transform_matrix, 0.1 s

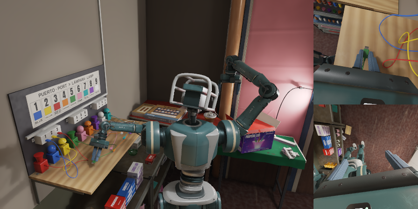R 303 -285 415, 0 0 -100, 0 -100 0, 110. L 131 564 53, -54 24 -81, 42 91 -1, 16. Base. Camera -990 238 827, 94 -4 -35, -5 -100 0
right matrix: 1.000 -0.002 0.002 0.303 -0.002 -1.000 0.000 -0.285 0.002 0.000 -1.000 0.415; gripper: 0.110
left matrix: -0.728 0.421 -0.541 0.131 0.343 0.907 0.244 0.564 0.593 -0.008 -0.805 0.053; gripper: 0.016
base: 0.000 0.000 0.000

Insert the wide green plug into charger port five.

right matrix: 1.000 -0.002 0.002 0.303 -0.002 -1.000 0.000 -0.286 0.002 0.000 -1.000 0.415
left matrix: -0.662 0.558 -0.500 0.163 0.449 0.830 0.331 0.575 0.600 -0.005 -0.800 0.073; gripper: 0.000
